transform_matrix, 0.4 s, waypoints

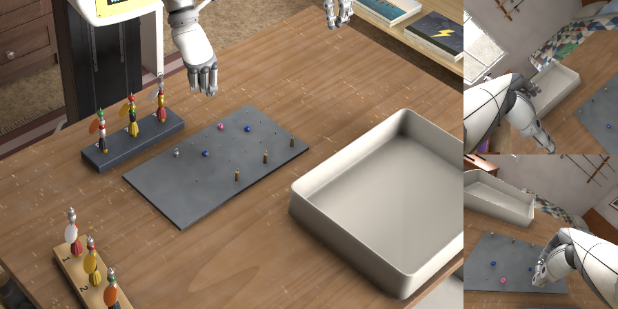R 612 -91 152, 5 6 -100, 98 -22 3, 0, tips 18 38 122, 19 62 124, 7 47 74, -11 45 65. L 678 136 323, 0 0 -100, -100 0 0, 104, tips 9 10 133, 25 -112 135, 6 -113 135, -11 -113 131. Camera 1686 -809 1203, -58 43 -69, 56 83 5
right matrix: 0.213 0.976 0.045 0.612 0.974 -0.216 0.061 -0.091 0.070 0.031 -0.997 0.152; gripper: 0.000; thumb: 0.018 0.038 0.122; index: 0.019 0.062 0.124; middle: 0.007 0.047 0.074; ring: -0.011 0.045 0.065
left matrix: 0.000 -1.000 -0.003 0.678 -1.000 0.000 0.000 0.136 0.000 0.003 -1.000 0.323; gripper: 0.104; thumb: 0.009 0.010 0.133; index: 0.025 -0.112 0.135; middle: 0.006 -0.113 0.135; ring: -0.011 -0.113 0.131

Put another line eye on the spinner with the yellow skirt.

right matrix: -0.035 0.999 0.024 0.562 0.997 0.033 0.070 -0.176 0.069 0.027 -0.997 0.172; thumb: 0.019 0.043 0.121; index: 0.019 0.058 0.122
left matrix: 0.000 -1.000 -0.001 0.678 -1.000 0.000 0.001 0.135 -0.001 0.001 -1.000 0.323
